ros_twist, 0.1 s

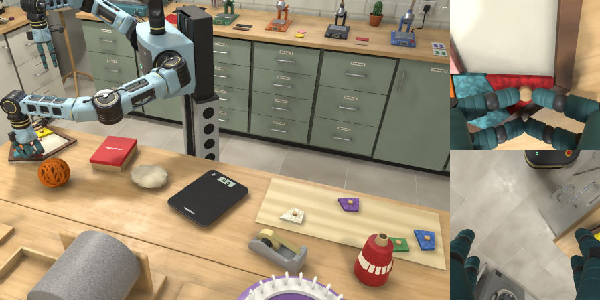R 469 -220 217, 0 0 -100, 0 100 0, 112, tips 19 -66 131, 19 66 131, -19 66 131, -19 -66 131. L 622 166 12, 5 2 -100, -44 90 0, 10, tips 18 14 109, 19 -12 109, -19 -7 108, -19 7 108. Base. Camera 498 1482 851, -36 -73 -58, -89 45 0

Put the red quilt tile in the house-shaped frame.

right_twist: {linear: {x: 0.000, y: 0.000, z: 0.000}, angular: {x: 0.00, y: 0.00, z: 0.00}}
right_gripper: {position: 0.112}
right_thumb: {thumb_x: 0.000, thumb_y: 0.000, thumb_z: 0.000}
right_index: {index_x: 0.000, index_y: 0.000, index_z: 0.000}
right_middle: {middle_x: 0.000, middle_y: 0.000, middle_z: 0.000}
right_ring: {ring_x: 0.000, ring_y: 0.000, ring_z: 0.000}
left_twist: {linear: {x: -0.007, y: 0.003, z: 0.020}, angular: {x: 0.00, y: 0.00, z: 0.00}}
left_gripper: {position: 0.017}
left_thumb: {thumb_x: 0.000, thumb_y: 0.025, thumb_z: 0.000}
left_index: {index_x: 0.000, index_y: -0.030, index_z: 0.000}
left_middle: {middle_x: 0.000, middle_y: -0.031, middle_z: 0.002}
left_ring: {ring_x: 0.000, ring_y: 0.024, ring_z: 0.003}
cmd_vel: {linear: {x: 0.000, y: 0.000}, angular: {z: 0.00}}
